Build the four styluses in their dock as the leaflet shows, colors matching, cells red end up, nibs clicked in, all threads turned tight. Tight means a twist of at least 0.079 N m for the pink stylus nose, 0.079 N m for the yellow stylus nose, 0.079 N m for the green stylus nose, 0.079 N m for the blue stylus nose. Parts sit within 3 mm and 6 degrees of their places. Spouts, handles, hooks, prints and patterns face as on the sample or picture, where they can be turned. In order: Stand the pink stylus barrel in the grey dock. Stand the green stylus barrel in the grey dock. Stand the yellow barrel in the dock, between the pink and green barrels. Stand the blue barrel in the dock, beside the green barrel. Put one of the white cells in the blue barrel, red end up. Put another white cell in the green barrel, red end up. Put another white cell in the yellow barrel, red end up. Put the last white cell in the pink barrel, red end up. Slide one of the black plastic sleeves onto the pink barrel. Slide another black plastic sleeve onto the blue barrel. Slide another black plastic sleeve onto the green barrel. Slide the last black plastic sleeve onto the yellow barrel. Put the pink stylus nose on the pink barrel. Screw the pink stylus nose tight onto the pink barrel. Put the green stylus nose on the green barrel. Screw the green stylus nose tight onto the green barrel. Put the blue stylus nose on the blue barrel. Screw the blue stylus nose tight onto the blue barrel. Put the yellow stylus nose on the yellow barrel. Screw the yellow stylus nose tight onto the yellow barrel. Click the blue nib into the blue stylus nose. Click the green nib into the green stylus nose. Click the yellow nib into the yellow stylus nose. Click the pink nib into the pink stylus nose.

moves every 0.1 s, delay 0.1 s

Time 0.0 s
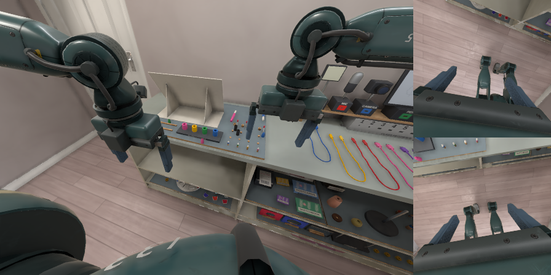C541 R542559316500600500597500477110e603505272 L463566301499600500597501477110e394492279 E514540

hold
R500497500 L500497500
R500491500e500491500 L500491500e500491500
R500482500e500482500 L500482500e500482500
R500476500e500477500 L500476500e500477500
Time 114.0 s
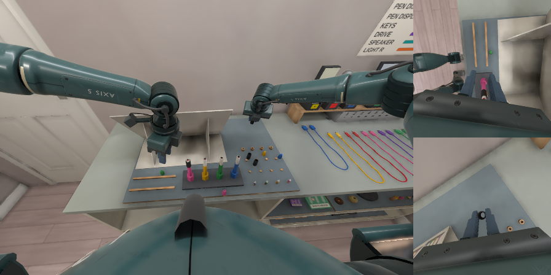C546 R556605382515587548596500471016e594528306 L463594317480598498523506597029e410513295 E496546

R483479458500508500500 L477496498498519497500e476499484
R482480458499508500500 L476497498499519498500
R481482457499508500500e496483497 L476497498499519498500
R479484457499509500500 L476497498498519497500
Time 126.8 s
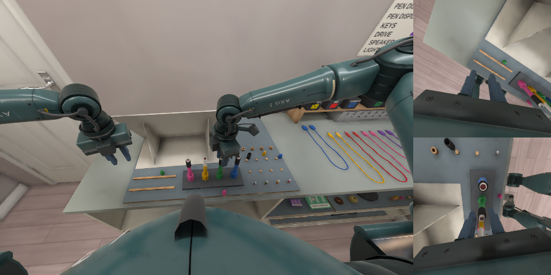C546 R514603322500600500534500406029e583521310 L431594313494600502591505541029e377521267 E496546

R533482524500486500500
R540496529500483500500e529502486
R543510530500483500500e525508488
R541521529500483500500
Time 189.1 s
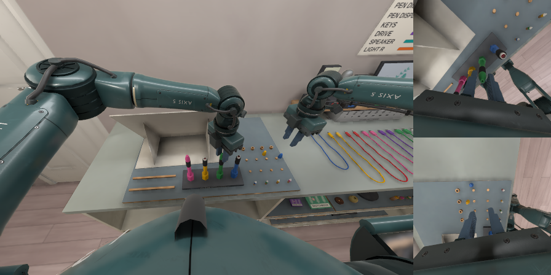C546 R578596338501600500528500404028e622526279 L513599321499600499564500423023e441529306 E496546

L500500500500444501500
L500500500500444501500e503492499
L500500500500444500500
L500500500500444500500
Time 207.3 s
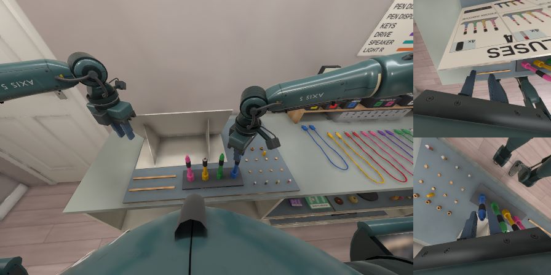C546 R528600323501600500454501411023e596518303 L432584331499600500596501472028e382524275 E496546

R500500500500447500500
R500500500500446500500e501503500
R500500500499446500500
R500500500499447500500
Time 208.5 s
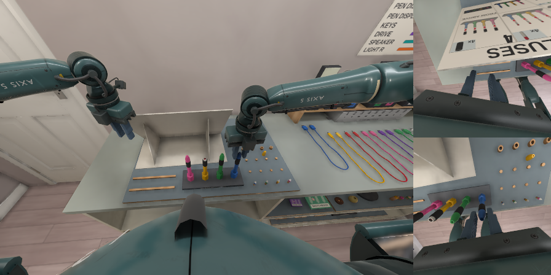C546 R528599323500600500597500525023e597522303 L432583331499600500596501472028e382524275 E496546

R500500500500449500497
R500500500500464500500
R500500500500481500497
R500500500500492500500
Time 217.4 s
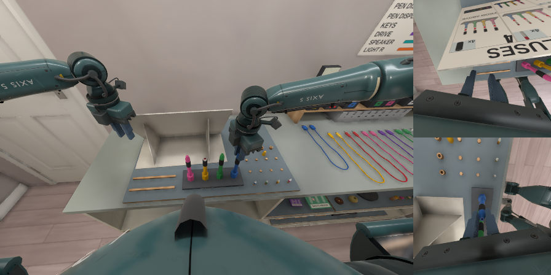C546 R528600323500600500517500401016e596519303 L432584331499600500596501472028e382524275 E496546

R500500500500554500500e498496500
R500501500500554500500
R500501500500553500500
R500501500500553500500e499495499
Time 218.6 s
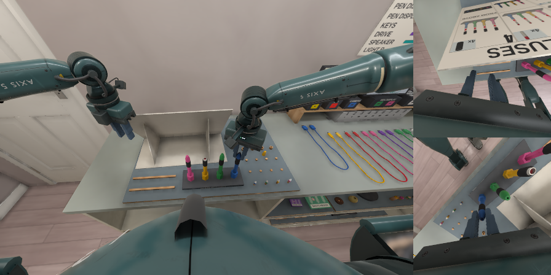C546 R528600323500600500415500553016e594514302 L432583331499600500596501472028e382524275 E496546

R500501500500553500500
R500501500500550500507
R500501500500536500500
R500500501500516500500
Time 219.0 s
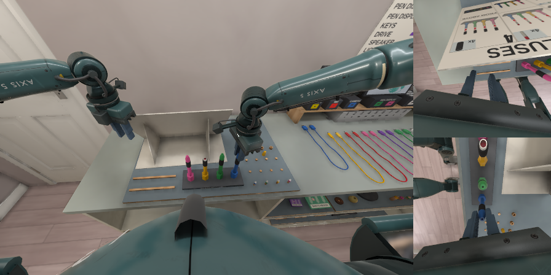C546 R528600323500600501477499597021e593511302 L432584331499600500596501472028e382524275 E496546

R500499500500486500500
R500499500500460500500
R500500500500449500500e501505501
R500500501500446500500
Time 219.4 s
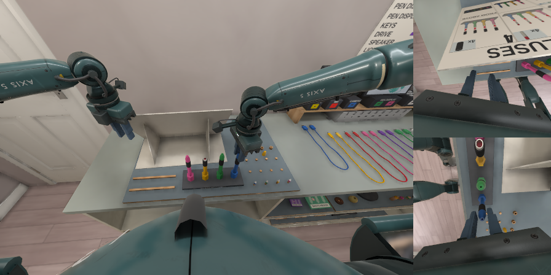C546 R528600323500600501464500593023e593512302 L432584331499600500596501472028e382524275 E496546

R500500500500446500500
R500500500500446500500e501505501
R500500500500447500500
R500500500500447500500
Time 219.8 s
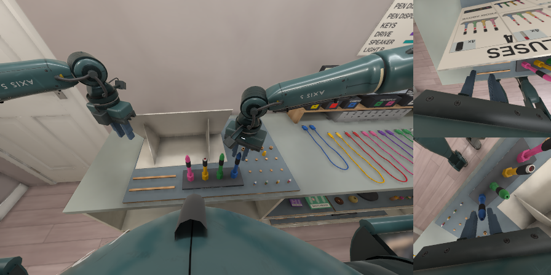C546 R528600323500600500408500539023e594514303 L432584331499600500596501472028e382524275 E496546

R500500500500446500500
R500500500500446500500e501503500
R500500500500447500500
R500500500500446500500
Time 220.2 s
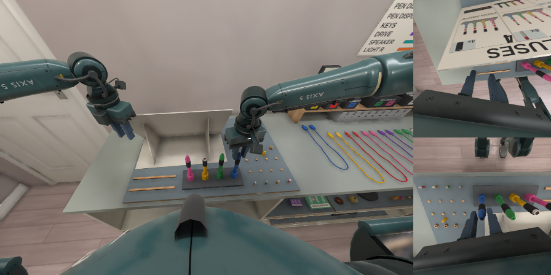C546 R528600323500600500408500462023e595517303 L432584331499600500596501472028e382524275 E496546

R500500500500446500500e503503500
R500500500500447500500
R500500500500447500500
R500500500500446500500e501503500
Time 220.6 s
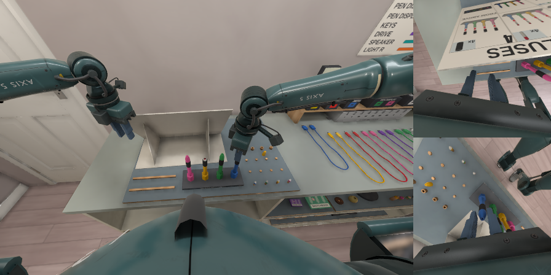C546 R528600323500600500473501404023e596519303 L432584331499600500596501472028e382524275 E496546

R500500500500446500500
R500500500500446500500
R500500500500447500500e502503500
R500500500500447500500
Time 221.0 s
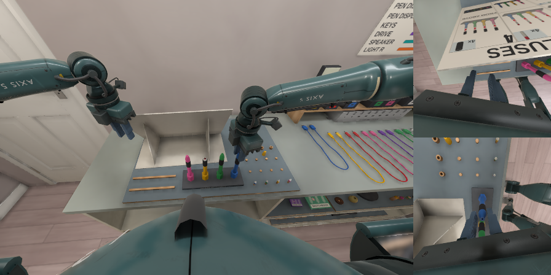C546 R528600323500600501550500413023e597520303 L432583331499600500596501472028e382524275 E496546

R500500500500447500500
R500500500499446500500e501502500
R500500500500446500500
R500500500500446500500
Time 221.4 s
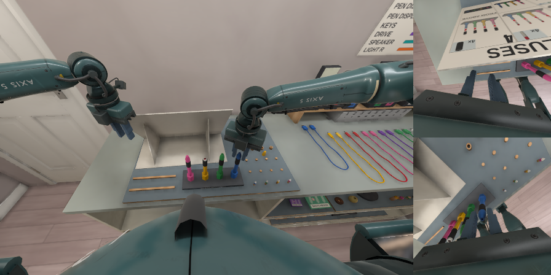C546 R528600323500600500594500465023e597521303 L432584331499600500596501472028e382524275 E496546

R500500500500446500500e501502500
R500500500500447500500
R500500500500446500500
R500500500500449500497e501501500
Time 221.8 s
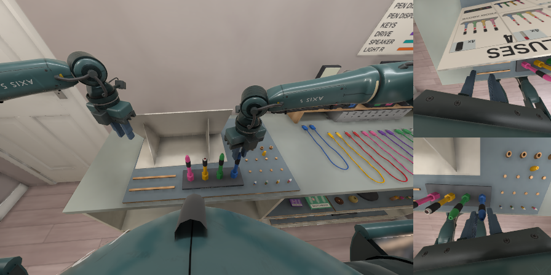C546 R528599323500600500590500543023e597522303 L432583331499600500596501472028e382524275 E496546

R500500500500464500500
R500500500500480500500
R500501500500492500497
R500500500
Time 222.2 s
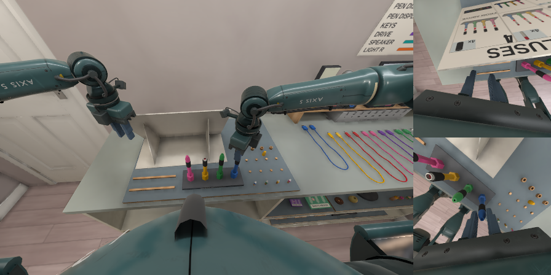C546 R528600323500600500553500585017e598523303 L432584331499600500596501472028e382524275 E496546

R500500500500500500497
hold
hold
hold
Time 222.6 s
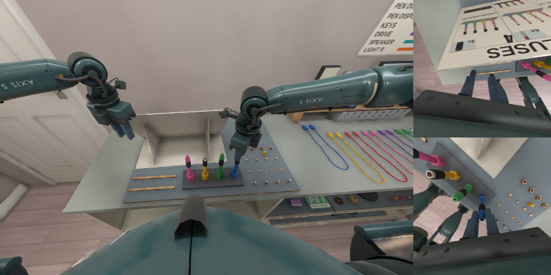C546 R528600323500600500553500585016e598523303 L432584331499600500596501472028e382524275 E496546

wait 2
R500500500500522500500
R500500500500544500500
R500500500500553500500e498496500
R500500500500553500500
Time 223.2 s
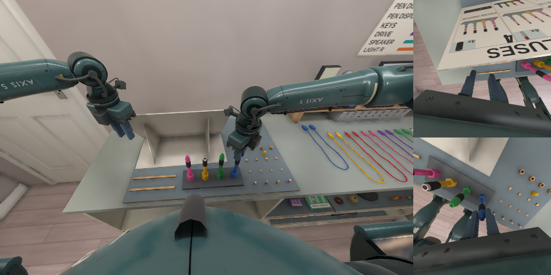C546 R528600323500600500583500556016e597523303 L432584331499600500596501472028e382524275 E496546

R500500500500553500500
R500500500500553500500
R500500500500553500500e498495500
R500500500500553500500
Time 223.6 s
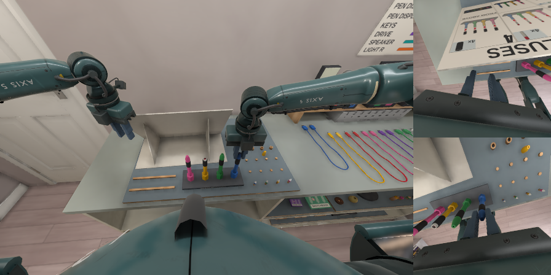C546 R528600323500600500600500491016e597522303 L432584331499600500596501472028e382524275 E496546

R500500500500553500500
R500500500500553500500
R500500500500553500500e497495500
R500500500500553500500
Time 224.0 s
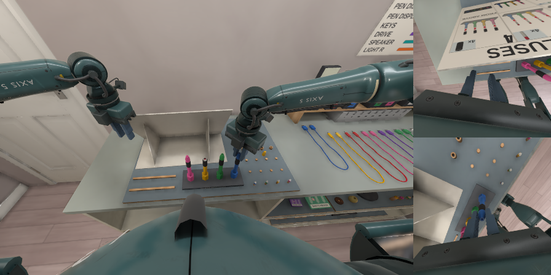C546 R528600323500600500555500417016e596520303 L432584331499600500596501472028e382524275 E496546

R500500500500553500500
R500500500500553500500
R500500500500553500500e498495500
R500500500500553500500
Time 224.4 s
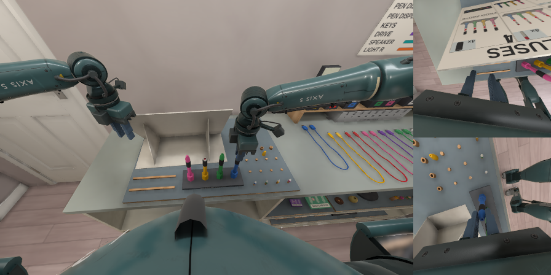C546 R528600323500600500490500401016e596520303 L432584331499600500596501472028e382524275 E496546

R500501500500554500500
R500501500500553500500e497495500
R500501500500552500500
R500501500500553500500
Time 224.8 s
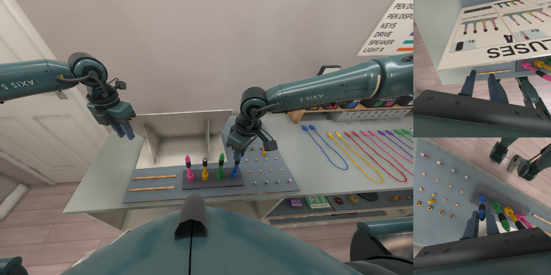C546 R528600323500600500416500445016e595517303 L432584331499600500596501472028e382524275 E496546

R500501500500553500500
R500500500500553500500e495494500
R500501500500554500500
R500501500500550500500
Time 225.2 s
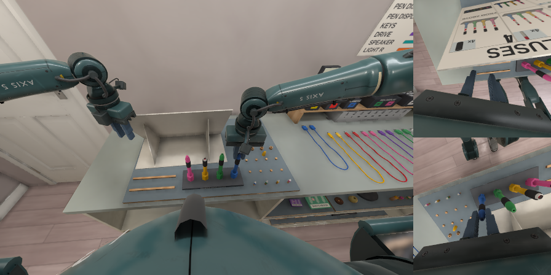C546 R528600323500600501401500511016e594516303 L432584331499600500596501472028e382524275 E496546

R500500500500536500500
R500500501500519500500
R500500501500508500500
hold
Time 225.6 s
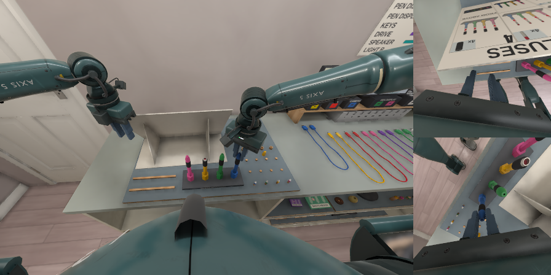C546 R528600323500600500421500562016e594514303 L432584331499600500596501472028e382524275 E496546

R500500500
hold
R500500500500501500492
R500500500500509500492
R500500500500518500492
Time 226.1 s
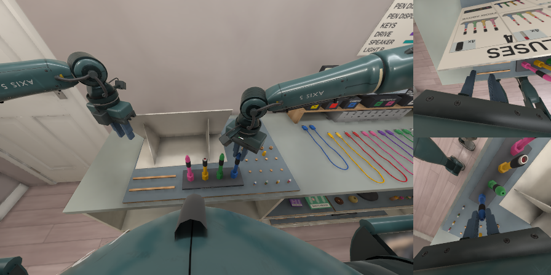C546 R528600323500600501423500564016e594514303 L432584331499600500596501472028e382524275 E496546

R500500500500522500500
R500500500500523500500e496495500
R500500500500523500500
R500500500500521500500
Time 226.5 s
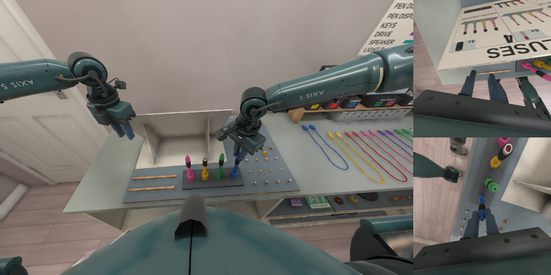C546 R528600323500600501444500583015e593513303 L432584331499600500596501472028e382524275 E496546

R500500500500513500500
R500500500500505500500
hold
hold
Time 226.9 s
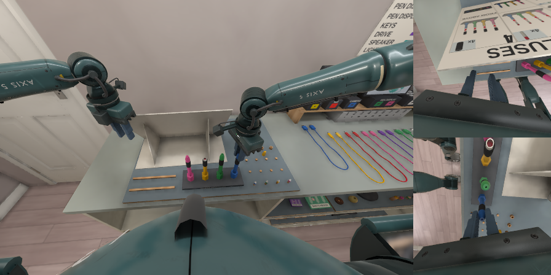C546 R528600323500600501461500592015e593512302 L432584331499600500596501472028e382524275 E496546

R500500500500490500500
R500500500500480500500
R500500500500477500500
R500500500500479500500
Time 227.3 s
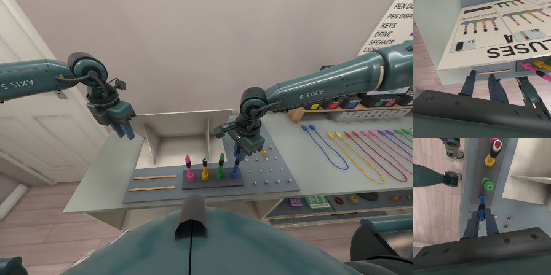C546 R528600323500600501445500583015e593513303 L432584331499600500596501472028e382524275 E496546

R500500500500484500500
R500500500500489500513
hold
hold
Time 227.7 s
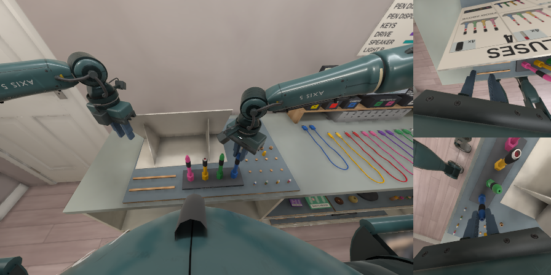C546 R528600323500600500428500569022e594514303 L432584331499600500596501472028e382524275 E496546

R500500500500500500500
R501499501
R505493503500498500500
R511486508500495500500
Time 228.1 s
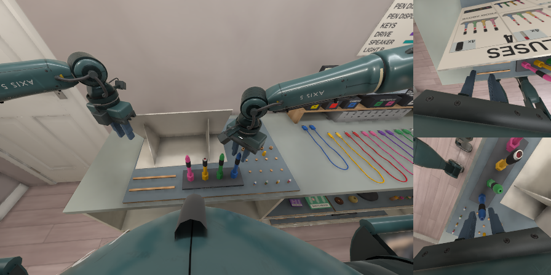C546 R529600323500600500428500569028e594514303 L432584331499600500596501472028e382524275 E496546

R523487517500491500500
R534494524500487500500e520503487
R539502527500485500500
R538508528500484500500
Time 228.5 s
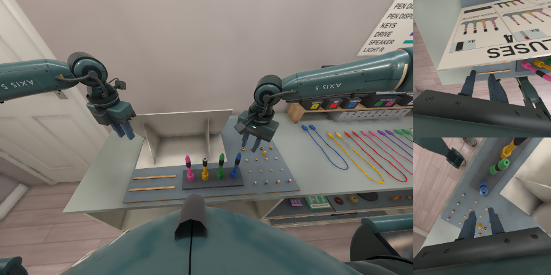C546 R540596331500600500418500557028e601514298 L432584331499600500596501472028e382524275 E496546

R537515527500484499500
R537519526500485499500
R535523525500486500500e511523497
R533528524501487500500
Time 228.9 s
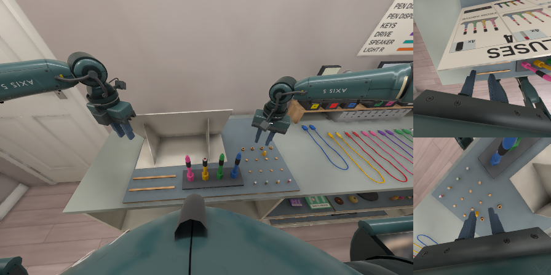C546 R558604344500600500406501535028e608523295 L432584331499600500596501472028e382524275 E496546

R529534521501488500500
R524536518501490500500
R516535512500493500500
R510531508500496499500
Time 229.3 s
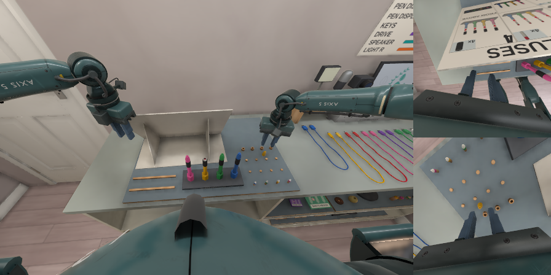C546 R568617351500600500402500521028e609530296 L432584331499600500596501472028e382524275 E496546

R505524504501498499500
R502516502501499500500
R500508500
R499502500
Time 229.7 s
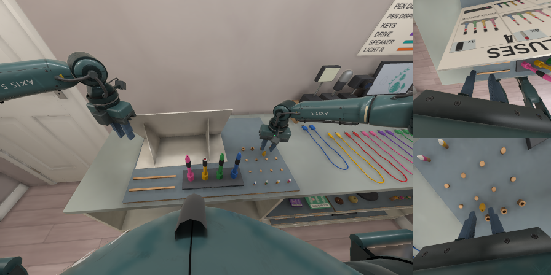C546 R570627353501600500402501518028e607536298 L432584331499600500596501472028e382524275 E496546

hold
hold
R500508500
R501516500
R501517500
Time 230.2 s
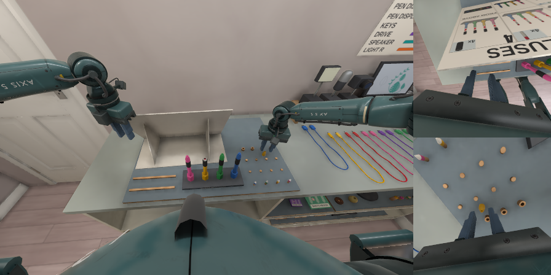C546 R570629353501600500402501518028e606538299 L432584331499600500596501472028e382524275 E496546

R500514500
R499510500
R500507500
R500504501
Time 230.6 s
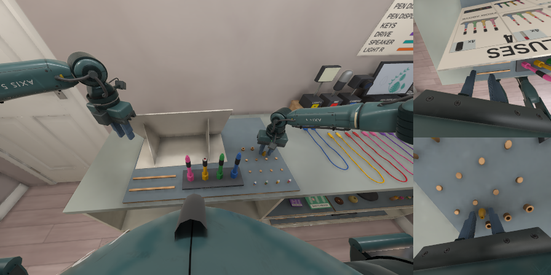C546 R570635353501600500402501518028e605540300 L432584331499600500596501472028e382524275 E496546

hold
hold
R500500500500500500472
hold
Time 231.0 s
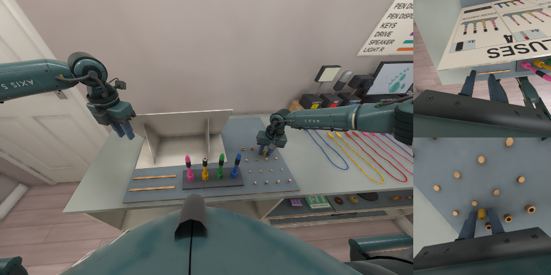C546 R570635353501600500402501518028e605540300 L432584331499600500596501472028e382524275 E496546

hold
hold
R500498499
R500492499
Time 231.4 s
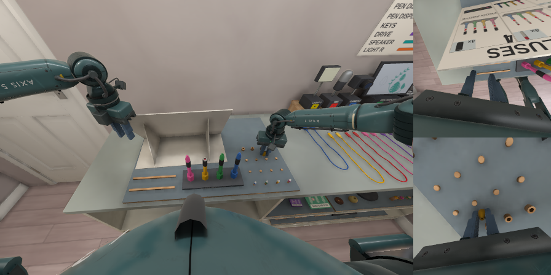C546 R570635353501600500402501519015e605540300 L432584331499600500596501472028e382524275 E496546

R500484500
R497474499500498500500e504484496
R493466497500496500500
R486459493500491500500
